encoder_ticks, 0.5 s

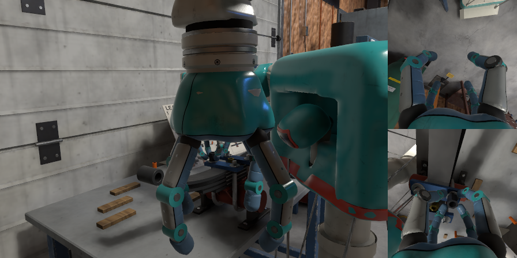R joints 75 53 -60 138 -88 96 -4, 290 -163 172, 0 0 -100, 24 -97 0, 30, tips 0 -22 123, 21 0 124, 0 22 123, -22 0 124. L joints 70 89 -50 118 -74 98 -93, 375 368 259, -1 -1 -100, -78 -63 1, 77, tips 0 45 123, 45 0 123, 0 -45 123, -45 0 123. Torso joints 436. Base. Camera 424 607 381, -11 -98 -17, -99 11 -3
2896,2652,1364,3620,1050,3144,1998,30,0,-22,123,21,0,124,0,22,123,-22,0,124,2843,3059,1483,3391,1207,3163,988,77,0,45,123,45,0,123,0,-45,123,-45,0,123,436,0,0,2048

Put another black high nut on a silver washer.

2895,2654,1366,3621,1052,3145,1950,23,0,-18,123,15,0,123,0,18,123,-16,0,123,2843,3059,1484,3391,1207,3163,988,77,0,45,123,45,0,123,0,-45,123,-45,0,123,436,0,0,2048
